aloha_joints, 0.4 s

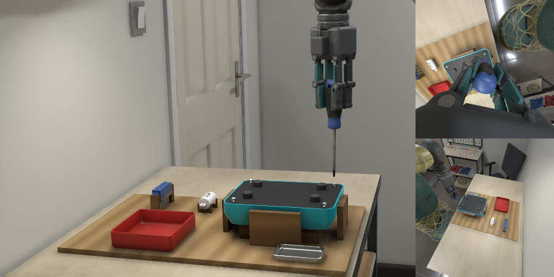R joints 141 34 70 122 -48 -80 25, 496 -27 1124, 0 0 -100, -78 62 1, 31. Torso joints 525. Base. Camera 394 1362 1339, 25 -95 -20, -97 -25 -4
[2.463, 0.598, 1.229, 2.136, -0.842, -1.394, 0.443, 0.27, 0.525, 0.000, 0.000, 0.000]

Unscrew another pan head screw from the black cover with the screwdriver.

[2.646, 0.525, 1.028, 2.135, -0.724, -1.272, 1.248, 0.20, 0.526, 0.000, 0.000, 0.000]
